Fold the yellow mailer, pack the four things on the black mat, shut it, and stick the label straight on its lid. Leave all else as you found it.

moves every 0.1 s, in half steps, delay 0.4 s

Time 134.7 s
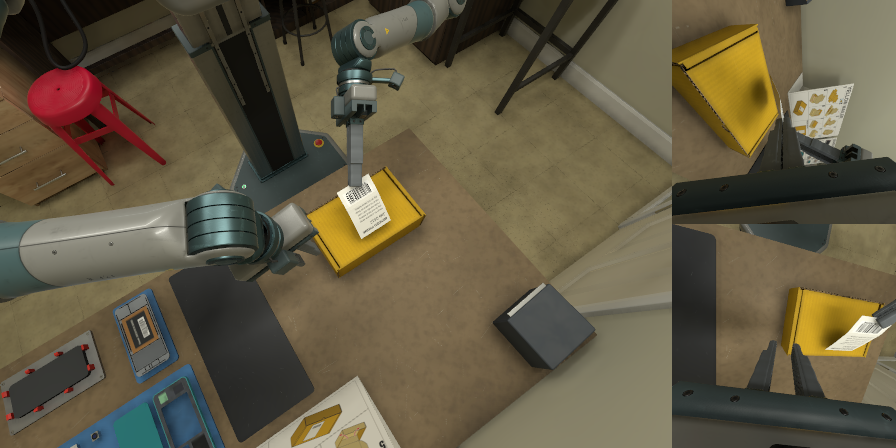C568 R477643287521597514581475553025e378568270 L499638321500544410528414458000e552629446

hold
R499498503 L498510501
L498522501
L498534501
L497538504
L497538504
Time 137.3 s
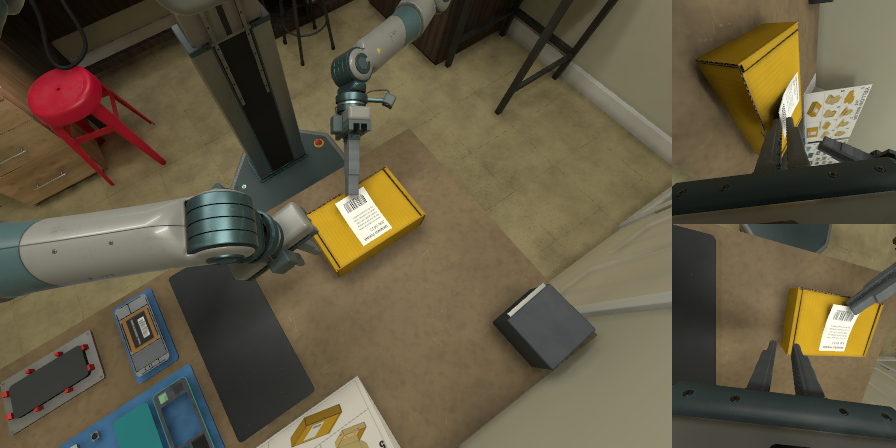C568 R477643288521597514581475553025e378568270 L497655326500544410527414458008e546632456

R609532561486500519500 L465550531
R594536553486500517500 L476562511
R580538545489500513500 L486568499
R554542532491498509500 L493552492
R537542521494500506500e559516529 L495532496
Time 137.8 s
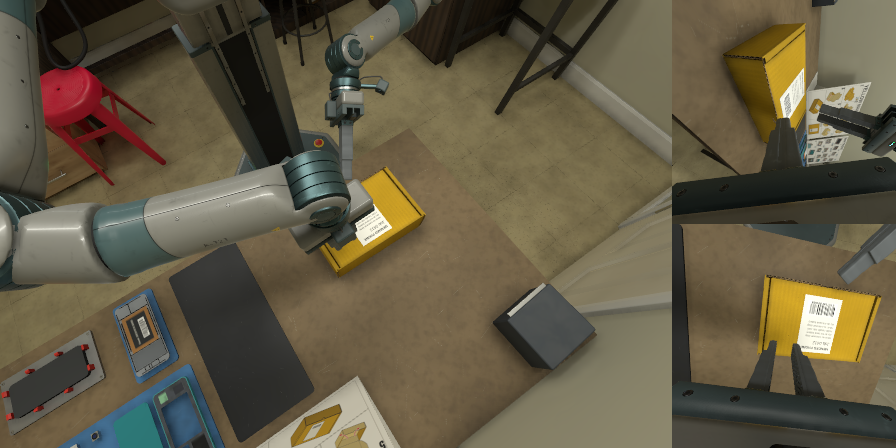C568 R496649298508599506583490555025e405571272 L494656335500544410528414458000e544631464

R517532511
R505518504498500501500
hold
R498500501
hold
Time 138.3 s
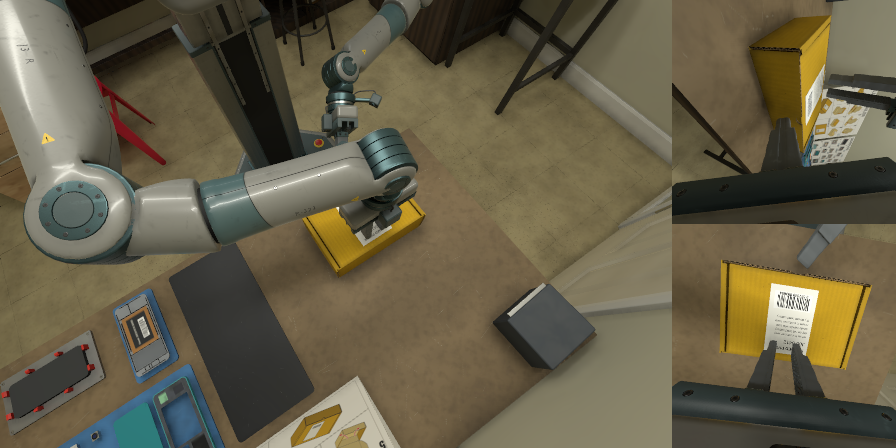C568 R509657305500600500583500555025e428575280 L491667335500544410528414458000e538634466

hold
R498502501 L502500495
R498506501 L503502489
R500510500 L502506483
R499512503 L502506483500502500500
R490508515 L500504488
R478506530
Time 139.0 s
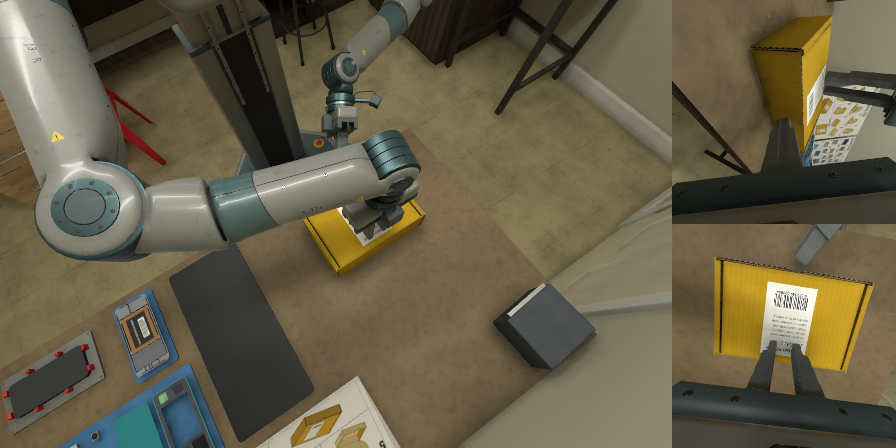C568 R510659305499600500583501555025e430575281 L491667335500544410528414458000e538634466

R468506545 L499500498
R463506553
R462506555
R462506555
R464506554
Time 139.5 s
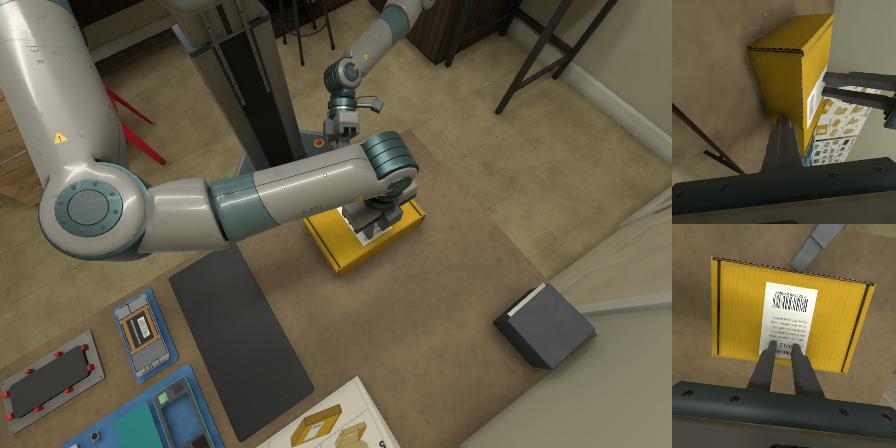C568 R510660306500600499584500555025e430576282 L492668333500544410528414458000e539635464

R462506555e494510501
R464506554
R465502552
R471482539
R481464524
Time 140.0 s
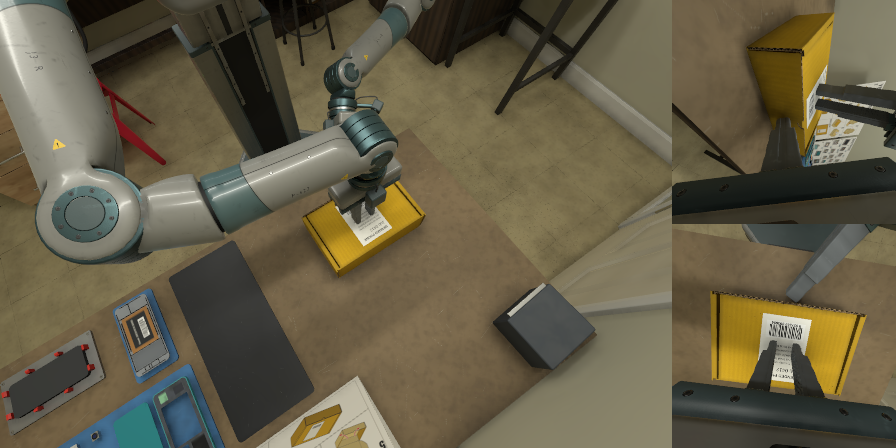C568 R503661316500600499583500555025e427579281 L492668333499544410527414457000e539635464

R493460508
R496470502
R498486501
hold
hold
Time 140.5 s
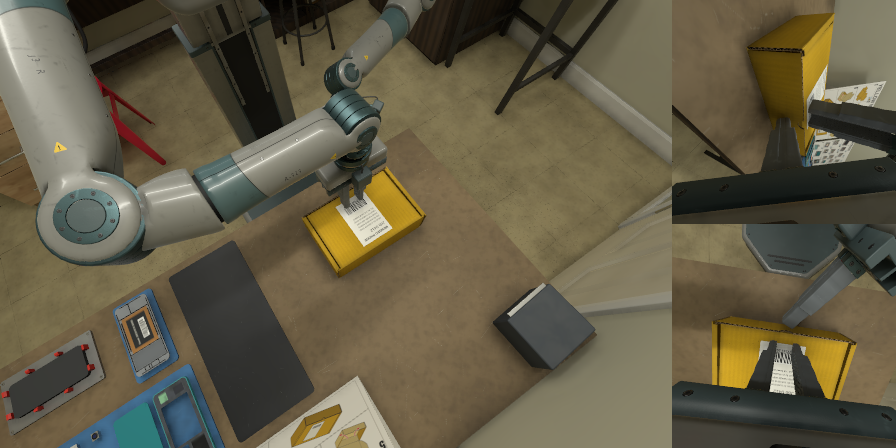C568 R497659325500600500583500555025e426579281 L492668332499544410527414457000e539635464

hold
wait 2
L497500499
hold
hold
R460482469500500500509 L513486543
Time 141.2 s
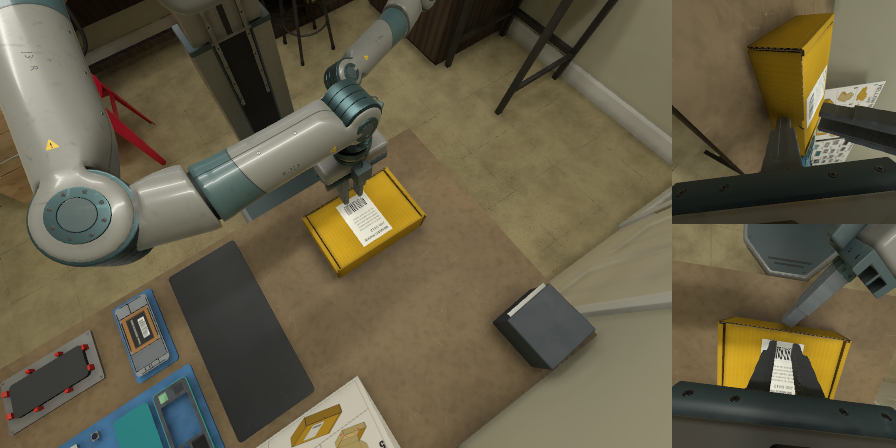C568 R497656325499600500583501555025e426577280 L492668332500544410527414458000e539635464

R422464438500500500518e412468460 L530470584499500498510
R388448413e372448445 L561456615499500498506
R374442408500500500508 L583448617499500498525
R372442404 L609448606
R372442401500500500509 L627450597498500501540
R372442401 L636452589
R378444407 L632454582e579346580
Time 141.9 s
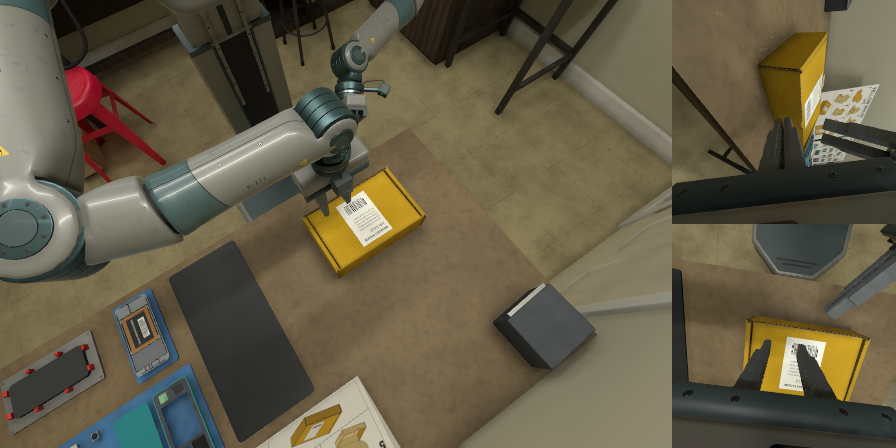C568 R486651316500600500583500555051e416574276 L498664344500544410527414458005e543629473

R409458434 L595464560e556384551
L553478534e532432526
R479490487 Le511476508
hold
hold
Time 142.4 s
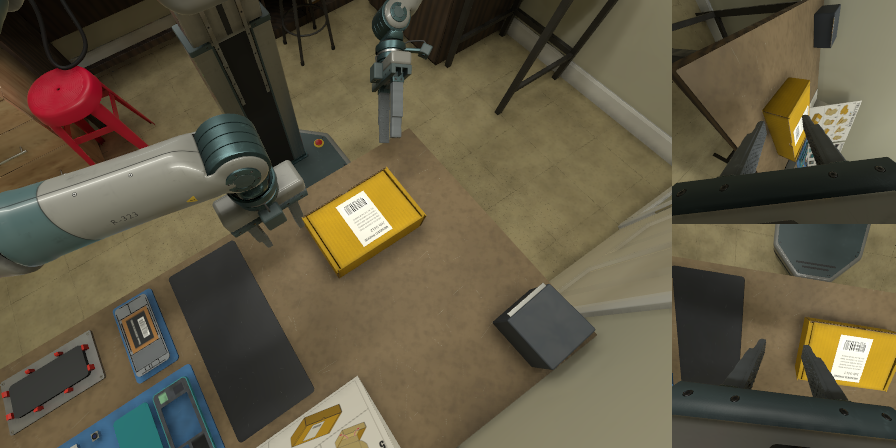C568 R462640296500600500583500555060e385563269 L522655363499544410528414458060e559603493

hold
R496498502
L498498501
hold
hold
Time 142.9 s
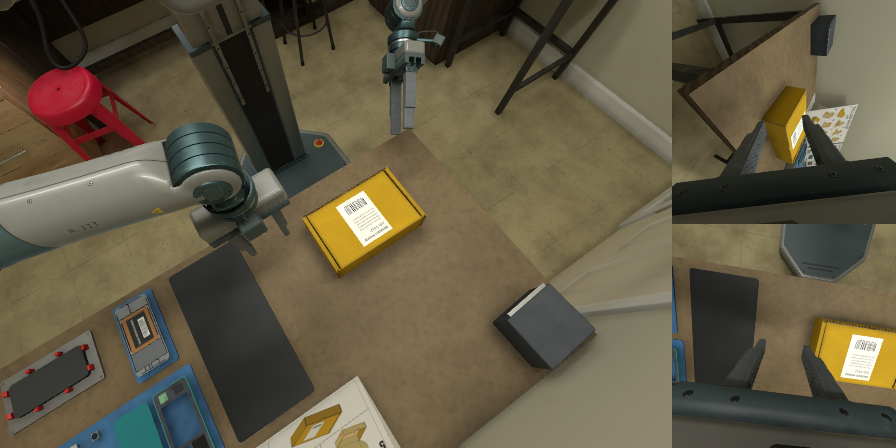C568 R458638293500600500583500555060e377560269 L527653365499543410527413458060e563594497

hold
hold
hold
hold
hold
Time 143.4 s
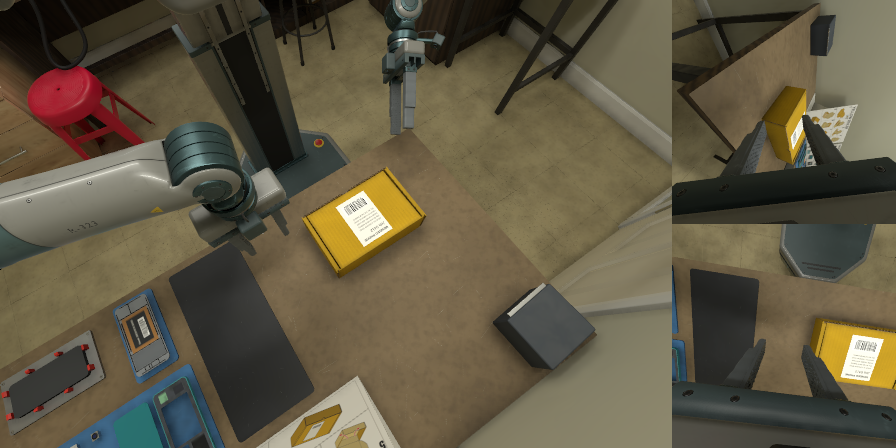C568 R458638293500600500583500555060e377560269 L527653365499543410527413458060e563594497

hold
hold
hold
hold
hold
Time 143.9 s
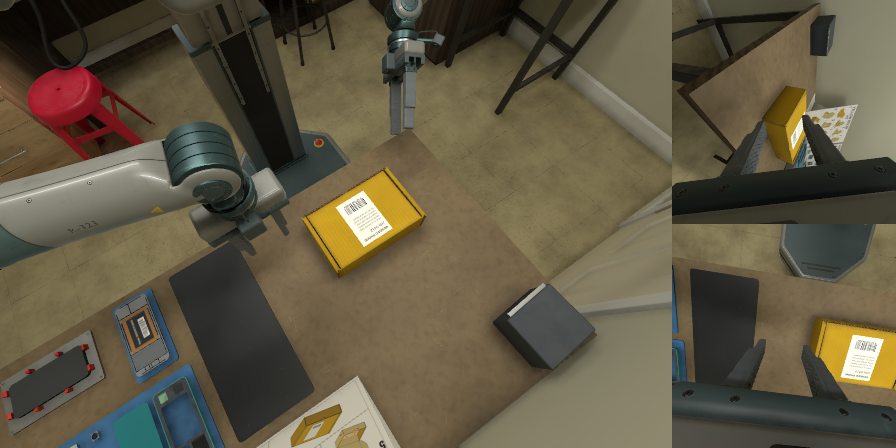C568 R458638293500600500583500555060e377560269 L527653365500543410527413458060e563594497

done
